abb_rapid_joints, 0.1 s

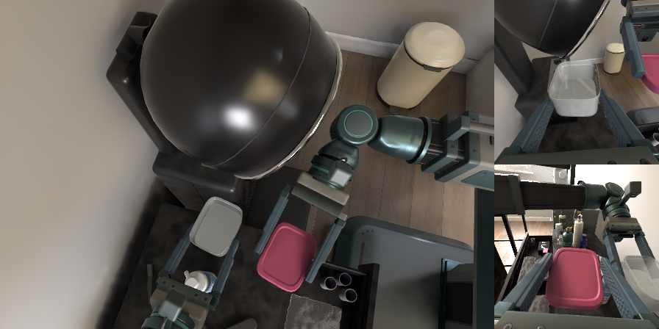R joints -2 6 6 73 -75 94, 515 68 291, 22 93 -28, 97 -23 0, 77. L joints 10 92 126 63 -103 84, 644 65 252, -6 -89 -44, -100 7 0, 68. Torso joints 479. Camera 556 111 796, 12 -34 -93, -96 -27 -2
T_ROB_R: MoveAbsJ [-2.1,5.6,5.6,73.3,-75.1,94.4], vmax, fine, tool0;
T_ROB_R: g_MoveTo 77.4;
T_ROB_L: MoveAbsJ [10.0,92.2,125.6,62.9,-102.6,83.9], vmax, fine, tool0;
T_ROB_L: g_MoveTo 68.2;
Set_torso [479.0];

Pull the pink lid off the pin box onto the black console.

T_ROB_R: MoveAbsJ [-3.2,5.3,5.3,70.8,-72.3,95.9], vmax, fine, tool0;
T_ROB_R: g_MoveTo 67.6;
T_ROB_L: MoveAbsJ [9.6,115.7,148.6,63.9,-101.7,84.3], vmax, fine, tool0;
T_ROB_L: g_MoveTo 58.4;
